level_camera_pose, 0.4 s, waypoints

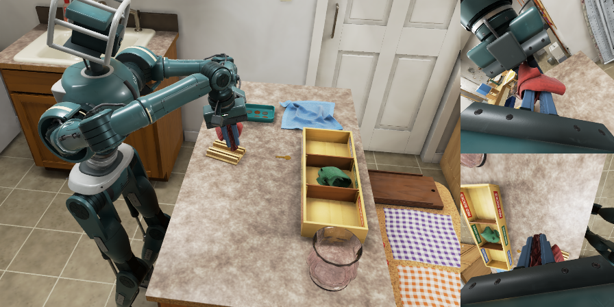R 14 672 904, 21 98 2, -97 21 -8, 13. L 9 655 937, 7 24 -97, -59 80 15, 11. Base. Camera 900, 1 62 78, 100 -1 0
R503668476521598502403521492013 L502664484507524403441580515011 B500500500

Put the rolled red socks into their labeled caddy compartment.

R503668477521598502403521491007 L503662488508524403441580515013
